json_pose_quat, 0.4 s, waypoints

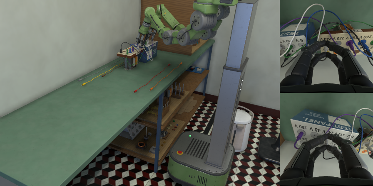R 642 -296 188, 28 8 -96, -27 96 0, 0, tips 18 -2 146, 18 7 148, -18 5 147, -18 -6 147. L 639 -106 188, 29 -2 -96, 8 100 0, 0, tips 19 2 147, 18 -6 148, -18 -6 146, -18 4 146. Base. Camera -301 1691 742, 41 -80 -44, -88 -47 3
{"right": {"position": [0.642, -0.296, 0.188], "rotation": [0.146, -0.133, 0.980, 0.020], "gripper": 0.000, "thumb": [0.018, -0.002, 0.146], "index": [0.018, 0.007, 0.148], "middle": [-0.018, 0.005, 0.147], "ring": [-0.018, -0.006, 0.147]}, "left": {"position": [0.639, -0.106, 0.188], "rotation": [0.149, 0.040, 0.988, -0.006], "gripper": 0.000, "thumb": [0.019, 0.002, 0.147], "index": [0.018, -0.006, 0.148], "middle": [-0.018, -0.006, 0.146], "ring": [-0.018, 0.004, 0.146]}, "base": [0.000, 0.000, 0.000]}

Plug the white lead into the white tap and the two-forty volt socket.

{"right": {"position": [0.643, -0.296, 0.179], "rotation": [0.145, -0.134, 0.980, 0.019], "thumb": [0.018, 0.038, 0.111], "index": [0.018, -0.048, 0.090], "middle": [-0.018, -0.048, 0.090], "ring": [-0.018, 0.047, 0.091]}, "left": {"position": [0.639, -0.106, 0.178], "rotation": [0.148, 0.041, 0.988, -0.006], "thumb": [0.019, -0.040, 0.110], "index": [0.018, 0.050, 0.088], "middle": [-0.018, 0.046, 0.093], "ring": [-0.018, -0.048, 0.091]}}
